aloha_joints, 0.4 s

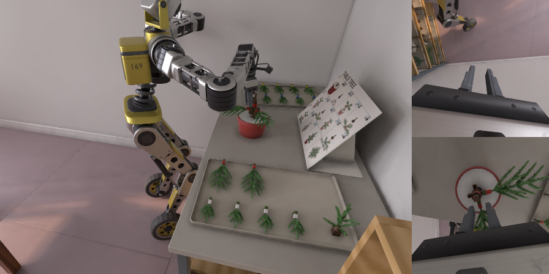R joints 69 74 -62 131 83 -94 -117, 359 -286 939, 17 -1 -98, -15 -99 -2, 25. L joints 97 22 71 119 -114 -98 -102, 76 512 1014, -14 -12 -98, -67 74 0, 25. Torso joints 367. Base. Camera -100 -1097 1376, 26 79 -56, 95 -31 1
[1.700, 0.377, 1.244, 2.068, -1.992, -1.716, -1.785, 0.23, 1.208, 1.299, -1.078, 2.279, 1.443, -1.648, -2.049, 0.23, 0.367, 0.000, 0.000, 0.000]

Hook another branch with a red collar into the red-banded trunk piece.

[1.700, 0.377, 1.244, 2.068, -1.992, -1.716, -1.785, 0.23, 1.226, 1.440, -1.004, 2.285, 1.569, -1.666, -1.643, 0.23, 0.367, 0.000, 0.000, 0.000]
